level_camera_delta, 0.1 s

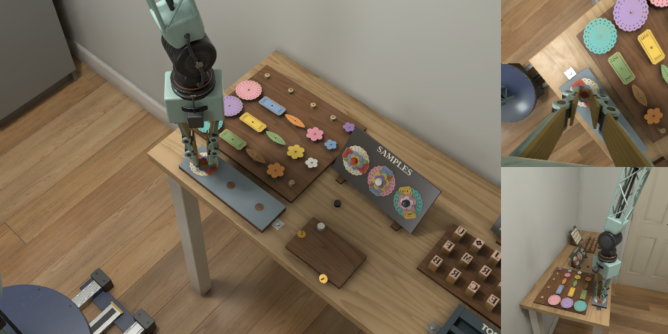R -126 1129 847, 0 100 0, 100 0 5, 23. Base. Camera 1185, -1 81 58, 100 1 0

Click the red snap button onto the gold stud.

R500498500 B500500500
